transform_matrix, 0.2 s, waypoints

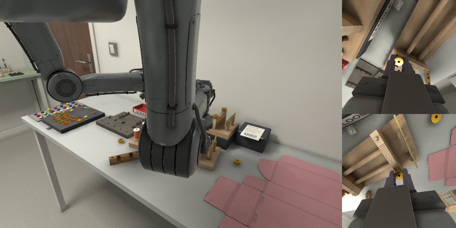R 393 -111 94, 0 0 -100, -13 -99 0, 23. L 451 94 94, 0 0 -100, -87 -49 0, 23. Base. Camera -168 -400 503, 73 53 -42, 59 -81 1
right matrix: 0.991 -0.131 -0.002 0.393 -0.131 -0.991 0.001 -0.111 -0.002 -0.001 -1.000 0.094; gripper: 0.023
left matrix: 0.486 -0.874 0.001 0.451 -0.874 -0.486 0.001 0.094 0.000 -0.002 -1.000 0.094; gripper: 0.023
base: 0.000 0.000 0.000

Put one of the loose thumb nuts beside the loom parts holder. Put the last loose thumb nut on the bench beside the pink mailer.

right matrix: 0.938 0.345 -0.002 0.394 0.345 -0.938 0.000 -0.112 -0.002 -0.001 -1.000 0.094; gripper: 0.000
left matrix: 0.829 -0.559 0.001 0.451 -0.559 -0.829 0.002 0.094 0.000 -0.002 -1.000 0.094; gripper: 0.000
